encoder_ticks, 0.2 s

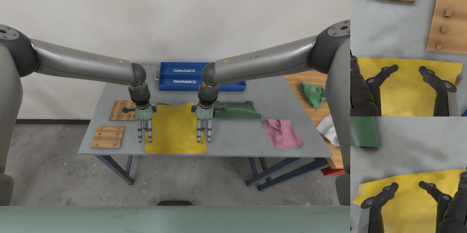R joints 100 20 -128 94 -55 6 -17, 537 -130 41, 1 -1 -100, -100 -1 -1, 45, tips 0 -32 145, 23 102 129, 0 30 147, -23 103 129. L joints 99 21 -127 94 -56 5 -18, 537 136 39, 1 0 -100, 100 0 1, 45, tips 0 32 145, 23 -103 129, 0 -30 147, -23 -102 129. Torso joints 814. Base. Head 0 54. Camera 129 0 670, 58 0 -81, 0 -100 0
3187,2272,593,3113,1418,2121,1850,45,0,-32,145,23,102,129,0,30,147,-23,103,129,3174,2290,607,3113,1409,2110,1840,45,0,32,145,23,-103,129,0,-30,147,-23,-102,129,814,0,0,2048,2048,2666

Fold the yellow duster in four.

3174,2270,589,3104,1425,2113,1845,45,0,-31,145,23,103,129,0,30,147,-23,102,129,3159,2285,605,3100,1419,2101,1836,46,0,32,145,23,-103,129,0,-30,147,-23,-102,129,814,0,0,2048,2046,2666
